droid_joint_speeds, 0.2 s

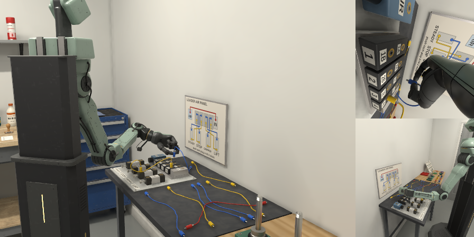R joints 7 22 83 -68 -88 -5, 573 -299 101, -57 -72 -39, 79 -61 -5, 0, tips 24 43 129, 26 70 130, 8 54 76, -14 52 67. Torso joints 668. Base. Camera -1187 -768 651, 95 24 -19, 25 -97 0

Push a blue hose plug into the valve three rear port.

[-0.01, -0.01, -0.16, -0.02, 0.05, 0.15, 1.00, -0.001, -0.011, 0.005, -0.004, 0.010, 0.005, 0.000, 0.000, 0.000, 0.000, 0.000, 0.000, 0.000, 0.000, 0.000, 0.00]
